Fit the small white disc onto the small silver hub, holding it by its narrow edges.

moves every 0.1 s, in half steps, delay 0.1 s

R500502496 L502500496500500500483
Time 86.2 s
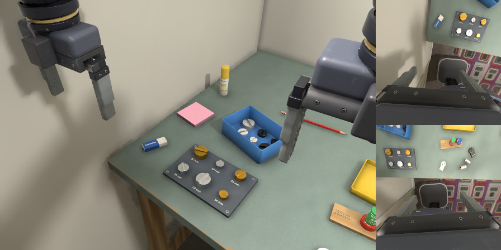C541 R536559295500600500583500445110e536493214 L454568342500600500584500445110e404492285

L510504500
L524510507502502498465
L545520519504504498500
L563528526506506496469
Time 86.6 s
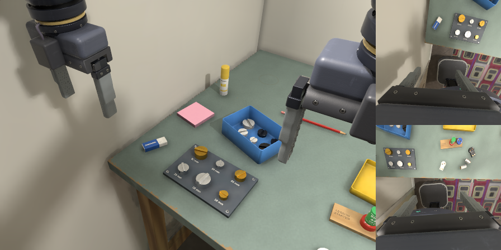C541 R536558294500600500583500445110e536493214 L459570344501600501583500444075e407492289

L577534532506508496500
L585536538506508496480
L591538540506508494500
R502502496 L589538540506506494480
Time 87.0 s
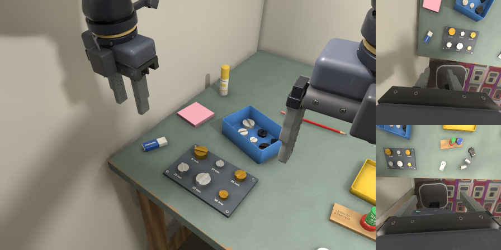C541 R536559295500600500583500445110e536493214 L475577351504600504580500440041e416495297

L589538540508506494500
L591540540508508496500
L591538540508508496500
L589538540506506494500
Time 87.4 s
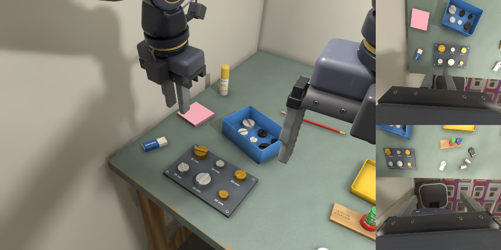C541 R536558294500600500583500445110e536493214 L494585360507599509576500435023e431501307

L589538540506506494500
L589538540506508494500
L589540542508508494500
L587542542508508494500
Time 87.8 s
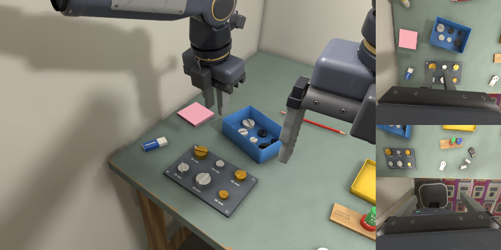C541 R536558294500600500583500445110e536493214 L514593369512599512573499431023e447512315

L585546540506508494500
L581552538506506494500
L569554530506506496500
L553554523506504496500
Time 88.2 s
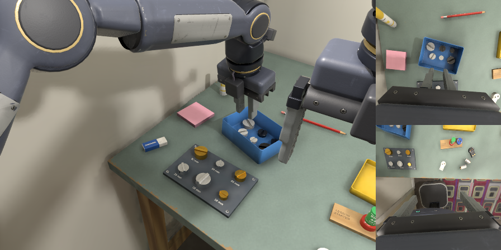C541 R536559294500600500583500445110e536493214 L533606378516598515568500427023e465533321

L532546515
L514534508
L506520502
L502510500
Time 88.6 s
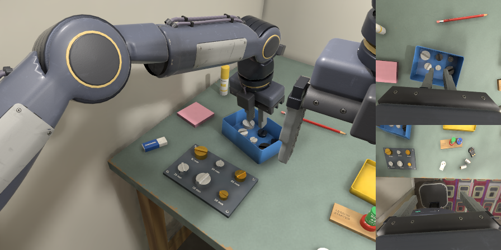C541 R536558294500600500583500445110e536493214 L538613381518597516568500427023e469540322

L502504498
hold
hold
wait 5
L502516496
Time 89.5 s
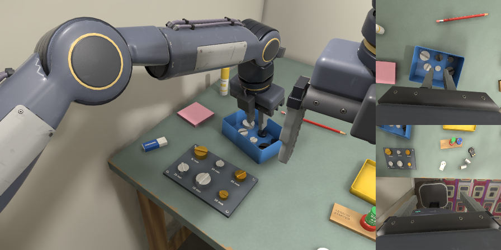C541 R536559294500600500583500445110e536493214 L538614381518597516568500427023e469540322

L502532498
L502542498
L500542498
L500540498
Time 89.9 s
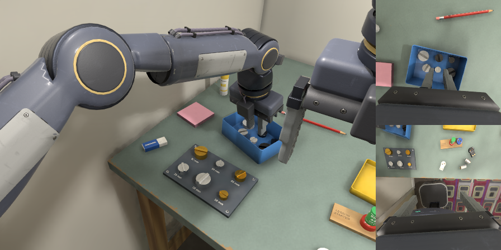C541 R536559294500600500583500445110e536493214 L538620380518597516568500427023e470544323

L500532498
L502524498
L502514498
L502506498
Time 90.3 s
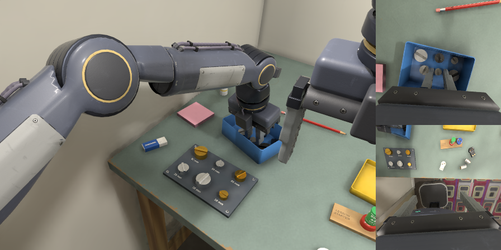C541 R536559294500600500583500445110e536493214 L538627380518597516568500427023e471546324

hold
L500502498500502500477
hold
L502500498
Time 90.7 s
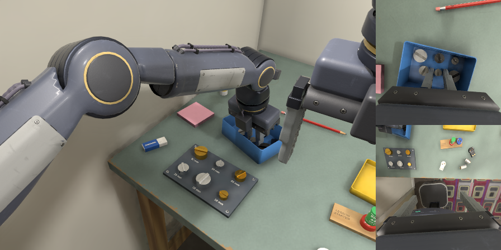C541 R536558294500600500583500445110e536493214 L538627380518597516568500426023e470546324

hold
hold
hold
hold
hold
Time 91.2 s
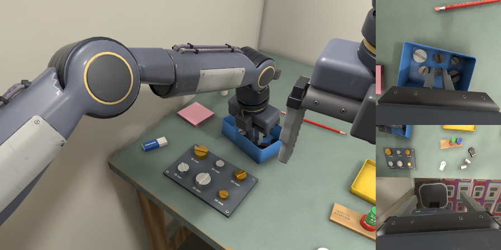C541 R536558294500600500583500445110e536493214 L538627380518597516567500426017e470547324

L500492498
L500482498
L502470498500508502500
L502460496500518502500
L496452490500526500500
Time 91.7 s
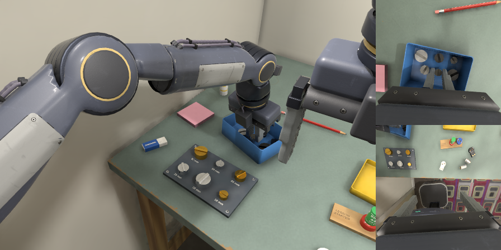C541 R536558294500600500583500445110e536493214 L538623381518597516566500425017e470545323

L486446482500534500500
L471458471500538500500
L459472459500538500500
L451486453500538500500
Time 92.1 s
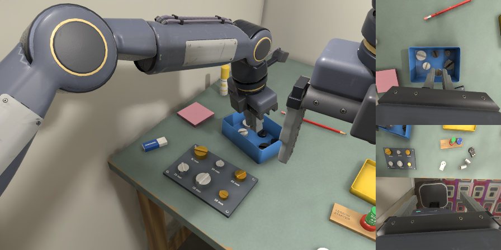C541 R536559294500600500583500445110e536493214 L533612376522597511542500409017e460532324

L451496449500538500500
L451502451498538502500e426470516
L455504455498538502500
L459508461500538500500
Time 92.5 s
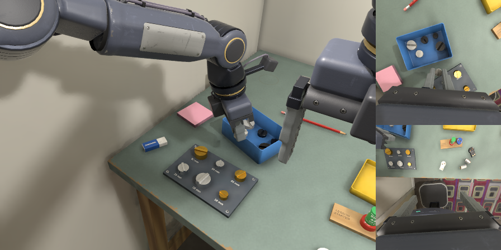C541 R536558294500600500583500445110e536492214 L522611366524597504515501401017e447524325

L467512465500538500500
L475518473498538500500
L484522482498536502500
L492520488500532502500
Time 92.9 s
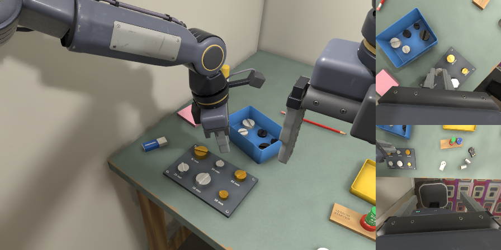C541 R536558294500600500583500445110e536492214 L516614360524597498490500401017e442523327

L498514492500524500500
L500508496500512500500
L500504498500504500500
hold
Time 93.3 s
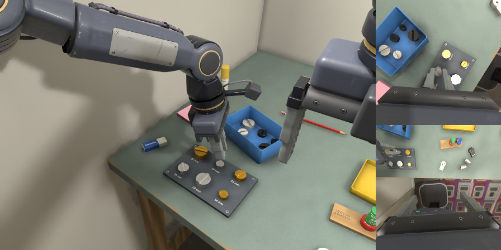C541 R536559294500600500583500445110e536492214 L515617359523597493472500404017e441526329

hold
hold
L500512498
L500522498
L500524498
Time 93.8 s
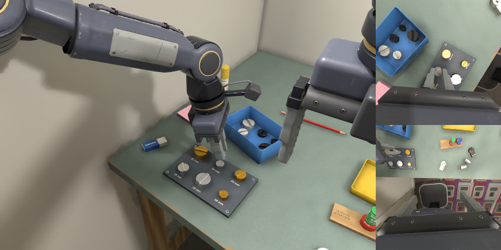C541 R536558294500600500583500445110e536492214 L515618359523597493471500404017e441527330

L502522498
L500516498
L500512498
L500510498
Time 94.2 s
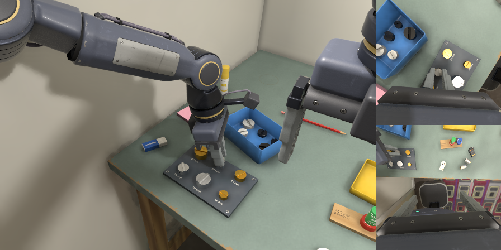C541 R536559294500600500583500445110e536492214 L515622359523597493471500404017e442529330

L502508498
L502508498
L500508498500502500500
L500508496
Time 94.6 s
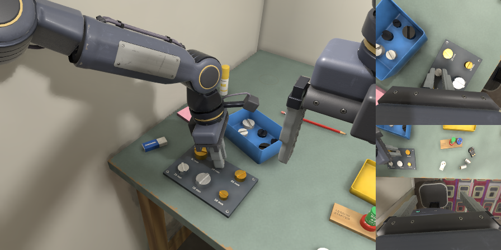C541 R536558294500600500583500445110e536492214 L515624359523597493471500404017e442529331

L500512496500500500500
hold
L502512498
hold
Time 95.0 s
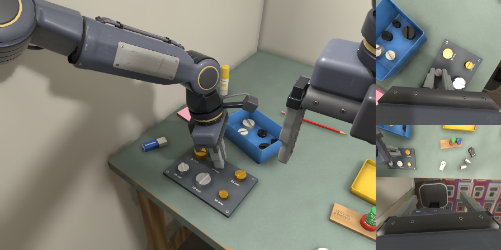C541 R536559294500600500583500445110e536492214 L515624359523597493471500404017e442530331

hold
hold
L500508498
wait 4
L502506498
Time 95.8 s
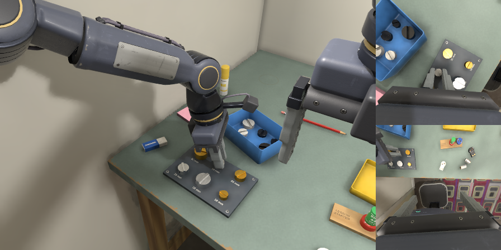C541 R536559294500600500583500445110e536493214 L515624359523597493471500404018e442530331

L500502498
hold
L500500498
hold
hold
L502502498
L502502498500500500511
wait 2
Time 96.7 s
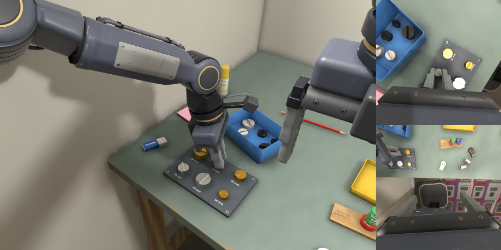C541 R536558294500600500583500445110e536492214 L515624359523597493471500404017e442530331

hold
L500502496
hold
hold
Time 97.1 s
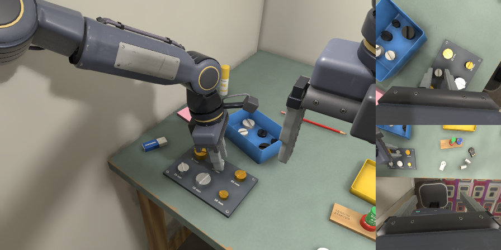C541 R536558294500600500583500445110e536492214 L515624359523597493471500404029e442530331

hold
L502488498
L502474498
L502456498
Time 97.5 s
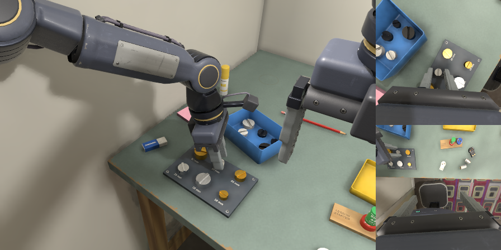C541 R536559294500600500583500445110e536492214 L515622359523597493471500404029e442529331

L502444496
L502436496
L502440496
L500454498
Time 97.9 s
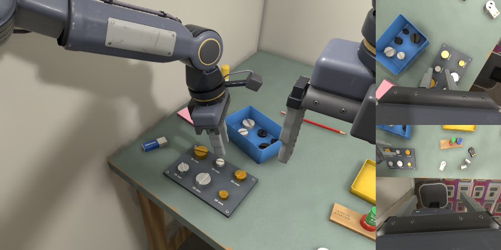C541 R536558294500600500583500445110e536492214 L515608359523597493471500404029e439522327

L500470498
L502486498
hold
hold
